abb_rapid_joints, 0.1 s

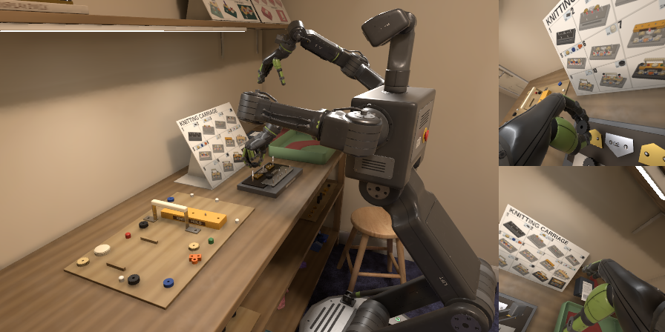R joints 113 36 -78 83 -102 92 -134, 562 -178 386, 0 0 -100, 100 0 0, 96, tips 15 -12 123, 21 106 124, 4 106 125, -13 107 122, -28 104 102. L joints 97 6 -108 89 68 -96 130, 508 22 91, 1 0 -100, -70 -72 -1, 19, tips 15 -30 124, 24 -62 125, 6 -65 125, -10 -42 56, -22 -42 51. Torso joints 378. Base. Camera -219 1031 574, 56 -74 -37, -80 -59 -1
T_ROB_R: MoveAbsJ [113.0,35.8,-77.7,83.2,-101.8,92.5,-134.1], vmax, fine, tool0;
T_ROB_R: g_MoveTo 96.0;
T_ROB_R: Set_thumb [15.0,-12.0,123.1];
T_ROB_R: Set_index [21.1,105.6,124.2];
T_ROB_R: Set_middle [4.0,106.3,125.3];
T_ROB_R: Set_ring [-12.5,106.7,121.6];
T_ROB_R: Set_little [-28.1,104.4,102.2];
T_ROB_L: MoveAbsJ [97.1,6.0,-107.9,89.2,67.8,-96.5,129.9], vmax, fine, tool0;
T_ROB_L: g_MoveTo 18.7;
T_ROB_L: Set_thumb [15.2,-29.5,123.9];
T_ROB_L: Set_index [24.2,-61.5,125.3];
T_ROB_L: Set_middle [6.0,-64.9,125.1];
T_ROB_L: Set_ring [-10.1,-42.3,56.2];
T_ROB_L: Set_little [-21.8,-41.6,51.2];
Set_torso [377.7];
Set_base [0.0,0.0,0.0];

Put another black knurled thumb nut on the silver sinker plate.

T_ROB_R: MoveAbsJ [112.7,35.9,-77.8,83.5,-102.0,92.3,-133.9], vmax, fine, tool0;
T_ROB_R: Set_thumb [14.9,-12.0,123.1];
T_ROB_L: MoveAbsJ [93.5,-2.7,-103.5,83.7,66.7,-102.3,132.3], vmax, fine, tool0;
T_ROB_L: g_MoveTo 4.0;
T_ROB_L: Set_thumb [15.8,-42.2,120.1];
T_ROB_L: Set_index [22.9,-54.8,123.3];
T_ROB_L: Set_middle [6.0,-57.9,122.1];
T_ROB_L: Set_ring [-10.1,-42.9,55.5];
T_ROB_L: Set_little [-21.4,-41.6,51.2];
Set_torso [379.3];
